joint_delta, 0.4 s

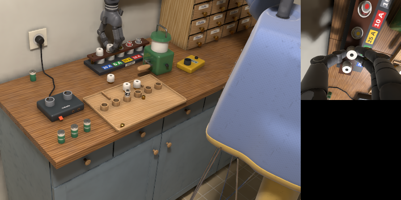R joints 116 24 -121 96 -67 21 -18, 816 -110 952, 0 1 -100, -100 4 0, 23, tips 0 -23 176, 15 21 178, -15 23 177. Torso joints 627. Camera -201 1221 1817, 41 -71 -57, -83 -55 9

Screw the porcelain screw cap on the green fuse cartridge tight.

R465516556495450471960485t500515494i500488495m500489496 T501
